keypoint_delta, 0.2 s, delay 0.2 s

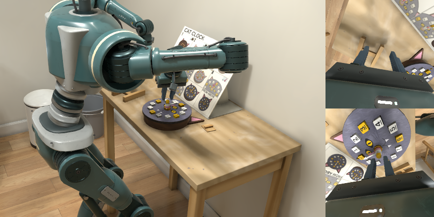R 47 638 1285, -9 94 32, -96 0 -27, 22. L -59 639 1515, -1 100 0, 84 0 -55, 60. Base. Camera 1519, 2 47 88, 100 -4 0

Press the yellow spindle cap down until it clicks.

R490490535502514417544514428 L500501500
